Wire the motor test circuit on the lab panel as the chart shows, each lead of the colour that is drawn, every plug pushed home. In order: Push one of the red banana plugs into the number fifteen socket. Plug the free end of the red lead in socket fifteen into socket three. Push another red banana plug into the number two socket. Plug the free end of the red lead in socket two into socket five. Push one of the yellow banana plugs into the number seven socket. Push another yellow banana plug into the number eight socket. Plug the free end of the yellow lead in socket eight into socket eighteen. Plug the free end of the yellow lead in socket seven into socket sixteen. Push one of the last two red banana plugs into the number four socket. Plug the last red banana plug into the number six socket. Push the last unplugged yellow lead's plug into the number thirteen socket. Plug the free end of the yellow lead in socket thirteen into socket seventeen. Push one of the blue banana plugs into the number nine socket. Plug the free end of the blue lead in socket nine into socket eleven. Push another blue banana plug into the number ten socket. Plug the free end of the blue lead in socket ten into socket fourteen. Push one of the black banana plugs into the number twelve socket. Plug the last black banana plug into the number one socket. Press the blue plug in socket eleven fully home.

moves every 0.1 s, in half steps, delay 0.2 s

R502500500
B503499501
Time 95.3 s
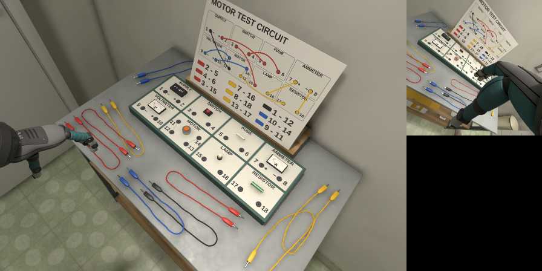C557 R442606304500600500579500561081t513490603i518589604m503590605e399552211

B512495505
B525490511
B538486517
B549482521
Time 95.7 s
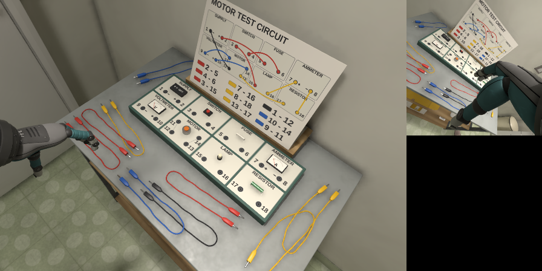C557 R443606305501600500578500562081t513490603i518589604m503590605e401552211

B557479524
B562477526
B565477527
B564477527
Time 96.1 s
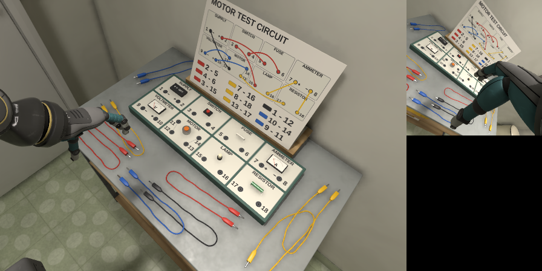C557 R457606315500600500575500567081t513490603i518589604m503590605e418552218

B560479526
B553481523
B543484518
B531488513
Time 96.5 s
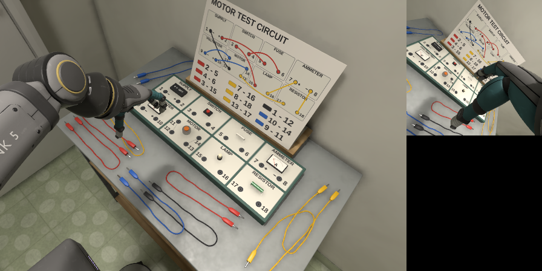C557 R474606328500600500570500572081t513490603i518589604m503590605e442552229

B518493508
hold
hold
hold
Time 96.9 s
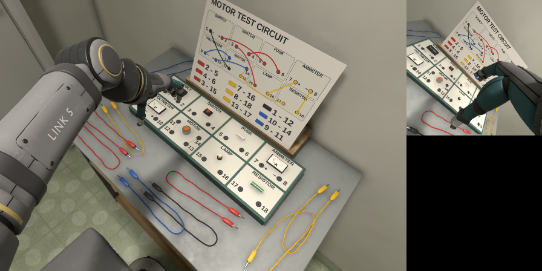C557 R481606335500600500567500574081t513490603i518589604m503590605e455552236

hold
hold
hold
Ri498500500m500490501
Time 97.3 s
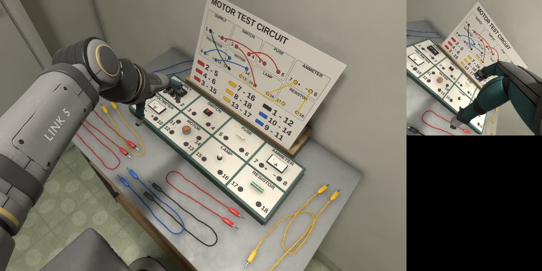C557 R481606335500600500567500574081t513490603i518589604m503590605e455552236

Ri497500500m500463490
Ri496500500m501450470
Rm502461461
Ri498500500m502481469
hold
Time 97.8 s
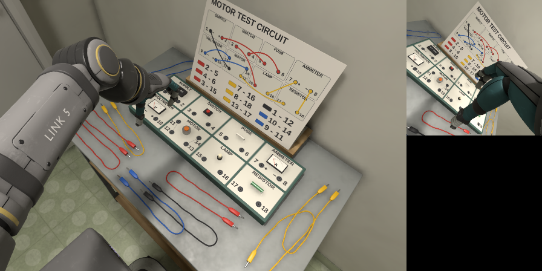C557 R481606334500600500567500574070t513490603i515589604m504555596e455552236

Rm500498494
Rm500500496
R500510506500494502500t500505501i500496501
R495530516500482504500t500510501i500490501
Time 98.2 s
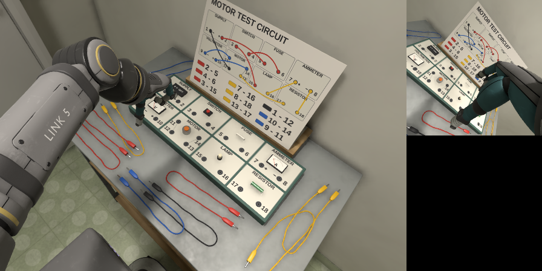C557 R481606334500600500567500574061t513489603i513589604m505536565e455552236

R488560533502466506500t500512501i500490501
R483596549508446508500t500513500i500488500
R487622557514436507500t500512500i500487500
R501634554520436501500t500512500i500487500
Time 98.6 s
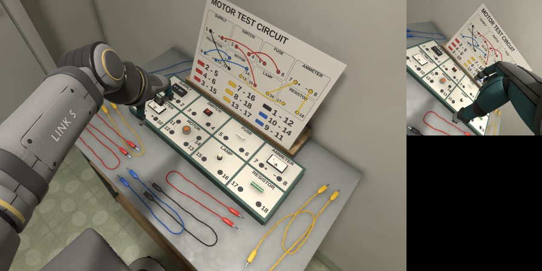C557 R480610336499600500562501579048t513498605i513580605m505537563e455553237

R517634545524444493500t500513500i500487500
R545628525525460481500t500512500i500488500
R570624502524476469500i500495500
R593618478517490457500t500501500i500496500
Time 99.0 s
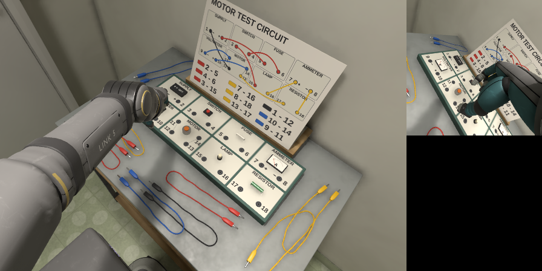C557 R478628345495600506533496594026t513512605i513565605m505537563e458553245

R609610452509502448500t500503500
R614600429497510444500t500507498i500491498m500500499
R616590409488516439500t500501500i499499500m500500499
R613580388476520436500t501508498i501492498
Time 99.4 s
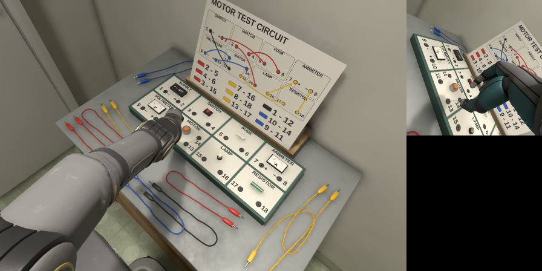C557 R490646344512598516521482596016t513519605i513558605m505537563e465556253

R610568374466522436500t502519494i503482494m500500498
R600562366460522437500t500499501i500502501m500500501
R588566363455522443500
R574574374457520451500
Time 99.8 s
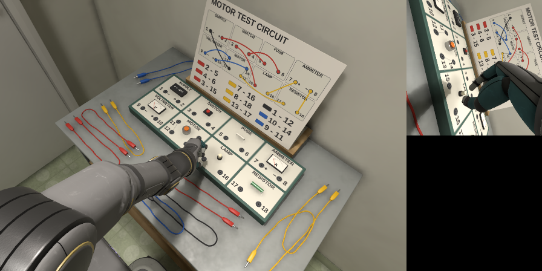C557 R508659330543590506523482596002t514528603i514549603m505537561e466558258

R552578399462516464500
R534568430473510474500
R518546461t500499500
hold
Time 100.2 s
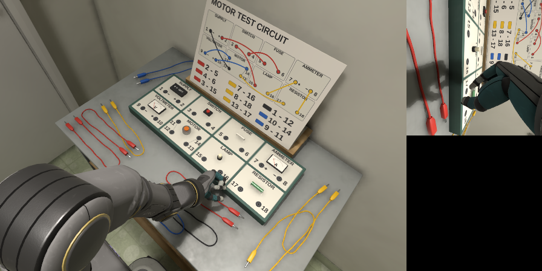C557 R521669310565574483530495595011t513523605i513556606m505537563e468562266

hold
hold
hold
hold
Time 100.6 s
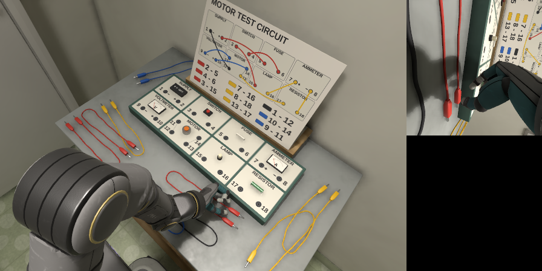C557 R523675305569568477532500595012t513522605i513556606m505537563e470566272

hold
R506506498
R510514495
R518524493
R521528491t500504500i500496500
R521530491t500506500i500494500
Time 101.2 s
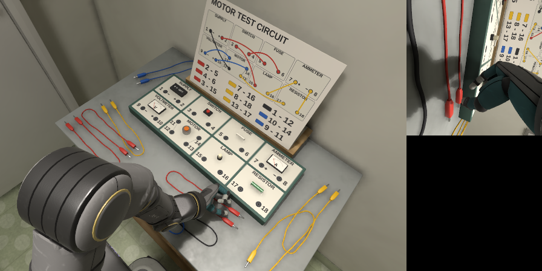C557 R524676305569568477532500595012t513522605i513556606m505537563e470567272

R518526493i500494500
R514518495t500506500i500493500
Rt500505500i501493500
Rt500502500i501497500
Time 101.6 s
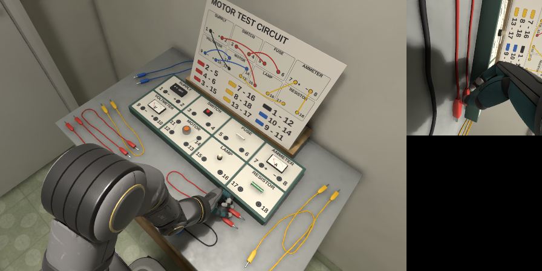C557 R527680304569568477532500595004t513527605i513551606m505537563e473570275

Rt501507498i502492497m500500499
Rt502514495i503486494m500500497
R500498500t502518492i503482491
R500476500500502502500t502517493m500500497
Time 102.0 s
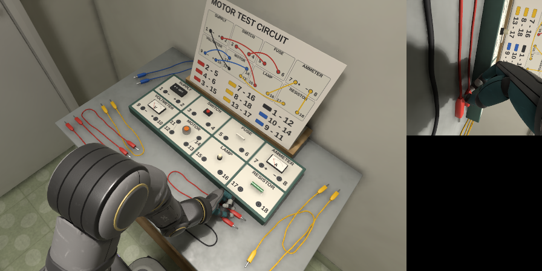C557 R527681304569568477532499595001t513529605i514548606m505537562e474571276

R498450504502506506500t502518493i502481492m500500497
R497422516507516516500t503519493
R492408528514526529500i503482493m500500497
R488420537524536539500
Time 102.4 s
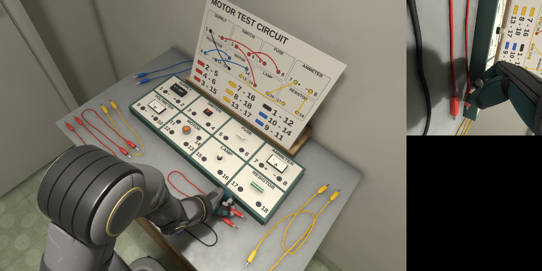C557 R527677304568569476534500594000t512529604i514547605m505537558e473569274

R483440543529540544500
R479460547535542546500t505518493m500500498
R481470549537542544500
R481474547542542543500
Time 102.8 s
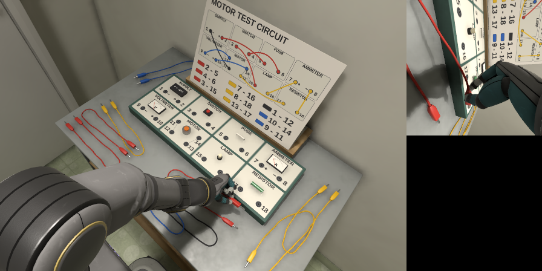C557 R525666309549583474550498587000t511530604i515548606m505537556e467560263

R481476545542544541500m500501498
R481478543544544537500
R481478543546544535500
R481480543550542531500
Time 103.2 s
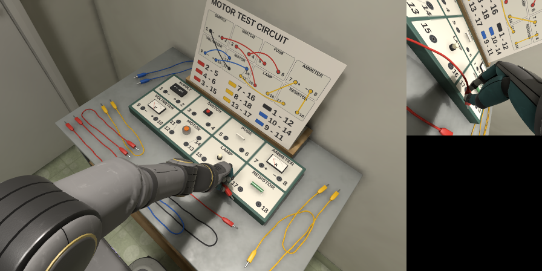C557 R521663316524596484569495572000t512530604i515548606m505537554e466559260

R482482541552542529500
R480484541553542525500t506518493
R480488541555542523500
R478490541555542519500
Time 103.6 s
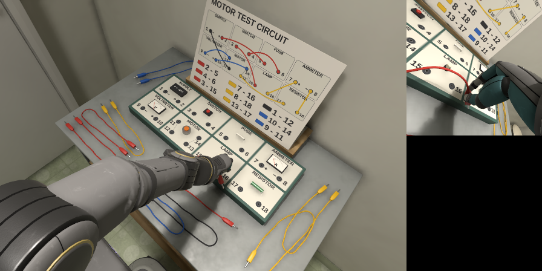C557 R517660323506600506584491553000t512530604i515548606m505538553e466558259

R476492541557542515500
R475494543559540512500
R473494542560540508500
R473498544560540506500
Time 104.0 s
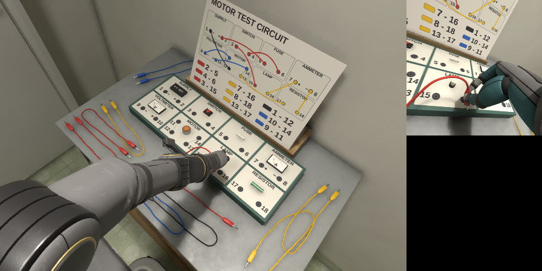C557 R513659330501594533595488531000t513530604i515548606m505538553e466558259

R473504542558538501500
R476524535550532499500
R482540525538522498500
R489538515524514499500
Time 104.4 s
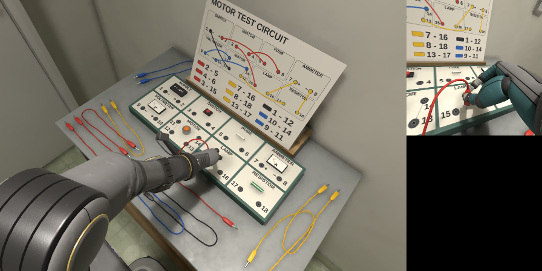C557 R509658337508581559599485507000t514530604i515548606m505538553e467560263

hold
Rt506518493
hold
hold
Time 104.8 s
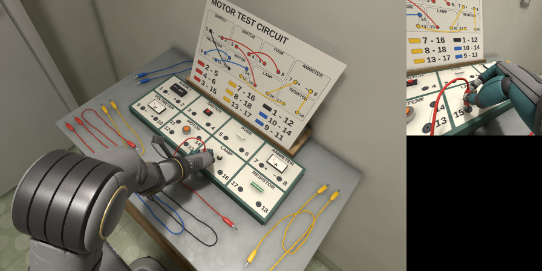C557 R507663340513572568599485497000t514530604i515548606m505538553e470566271

hold
Rt501518493
R502500498
R504500498
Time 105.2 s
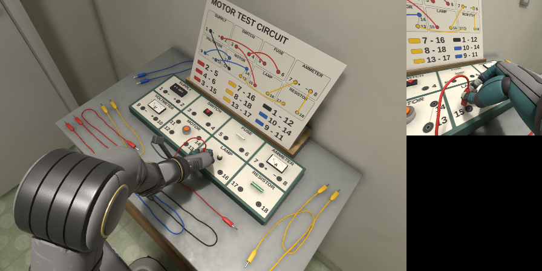C557 R507663340513572568599485496000t518530605i515547606m505538553e470566272

hold
hold
hold
R506500496498500498500
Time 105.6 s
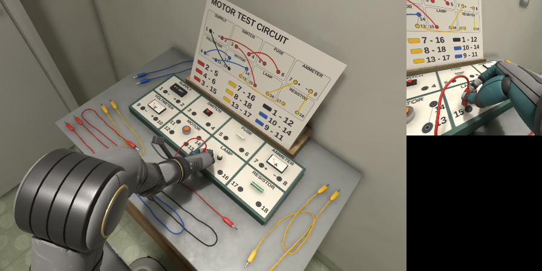C557 R508663340513572568599485496000t517530605i515547606m505538553e470566272

R510500495498500496500
R515500491498500494500
R515500489498500492500
hold
R506504494t500518493i502481491
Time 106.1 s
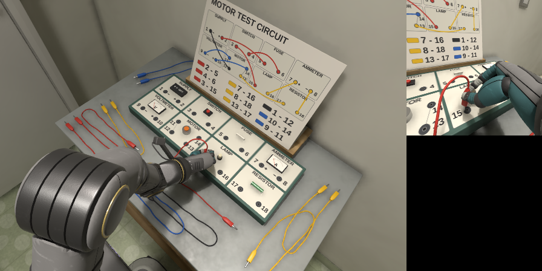C557 R509663340515572568599483497000t517530605i515547606m505538553e470566272

R502506498
R500508500498500494500
R494508502497500488500t498518493
R490508501495500478500
